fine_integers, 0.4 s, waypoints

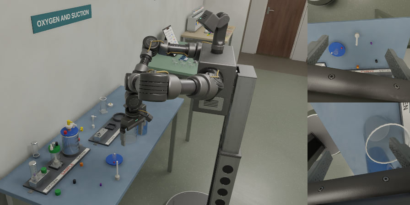R 465 20 176, 0 0 -100, 95 -30 0, 110. L 390 382 306, 0 0 -100, 43 90 0, 110. Base. Camera 108 1420 1052, 16 -87 -46, -98 -21 6
46519,2004,17573,25348,18501,10,11000,39015,38153,30599,6896,30613,-30,11000,0,0,0

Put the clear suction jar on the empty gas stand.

50391,-886,16759,26979,16036,1,11000,39008,38036,30651,7031,30621,-9,11000,10,0,1
